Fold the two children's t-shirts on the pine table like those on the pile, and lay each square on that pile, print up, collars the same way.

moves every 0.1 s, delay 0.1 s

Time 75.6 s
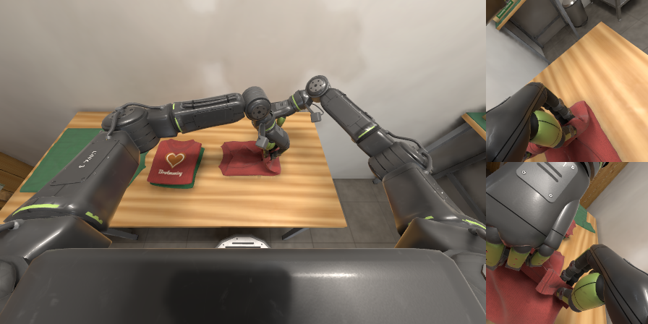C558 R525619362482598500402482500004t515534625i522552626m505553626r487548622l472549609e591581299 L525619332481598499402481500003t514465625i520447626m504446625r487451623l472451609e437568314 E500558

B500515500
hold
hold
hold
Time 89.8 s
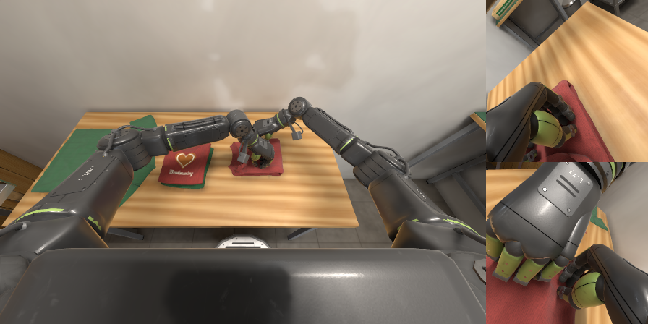C558 R515636359486599500401486500006t515537625i521557625m504557626r487558621l472560609e585588298 L515637333487599500401487500005t515463624i521444625m504443626r488442622l472441609e428579309 E500558

R490504499 L490505499
R489503498 L490504499
R490502498 L490502499
R490501499 L490501499
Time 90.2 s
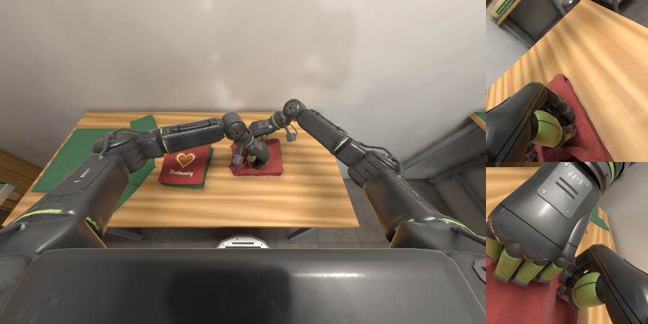C558 R511638359486599500401486500006t515537625i521557625m504557626r487558621l472560609e582590299 L510640333487599500401487500005t515463624i521444625m504443626r488442622l472441609e424581307 E500558

R489501499 L489501499
R489500499 L488501499
R489500499 L489500499
R489500499 L489500499e492496499
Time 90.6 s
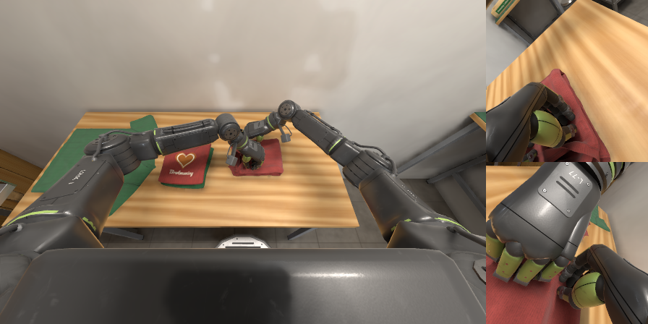C558 R507639359486599500401486500006t515537625i521557625m504557626r487557621l472560609e579590300 L506640333487599500401487500005t515463624i521444625m504443626r488442622l472441609e420581306 E500558

R489500499 L489500499
R489499499 L489500499
R489499498 L489500499
R490499498 L490499499
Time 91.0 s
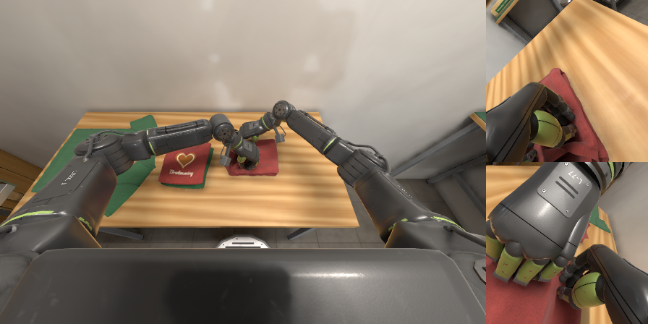C558 R503639359486599500401486500006t515537625i521557625m504557626r487557621l472560609e576590301 L502641333487599500401487500005t515463624i521444625m504443626r488442622l472441609e417580305 E500558

R491499499 L491499499
L495499499
R498499499
hold
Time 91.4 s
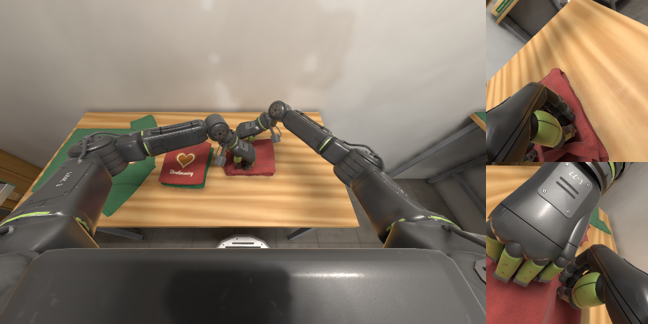C558 R500640359486599500401486500006t515537625i521557625m504557626r487557621l472560609e574590302 L499641333487599500401487500005t515463624i521444625m504443626r488442622l472441609e414580304 E500558

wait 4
R500497499 L499497499
R499495499500500499500 L499495499500499499500
R498493500500500498500 L498494499
R497493500500500498500 L497494499500500498500
